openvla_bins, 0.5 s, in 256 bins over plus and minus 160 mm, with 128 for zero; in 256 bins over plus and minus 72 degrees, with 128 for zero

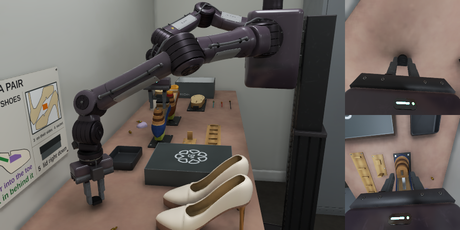R -62 -40 1249, 2 96 29, -99 -2 16, 44. L -228 243 857, 2 96 29, 80 -19 57, 27. Base. Camera 507, -2 -96 -29

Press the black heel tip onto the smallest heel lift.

120 72 208 128 128 128 103 150 48 166 127 90 116 22 128 128 128
